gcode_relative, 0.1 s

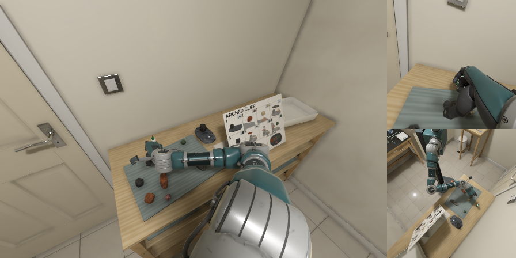R 541 -334 90, 48 9 -87, 69 -65 31, 33, tips 15 14 115, 15 80 114, 6 43 74, -10 40 66, -21 39 59. Base. Head -57 41. Camera 98 -76 671, 41 -63 -66, -84 -54 0

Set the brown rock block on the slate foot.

G91 G1 X-13.4 Y12.1 Z0.6 A-3.9 B3.7 C3.5 S34.1
M100 (thumb) 0.9 0.8 2.3
M100 (index) -0.1 -1.7 1.3
M100 (ring) -0.7 0.0 -0.9
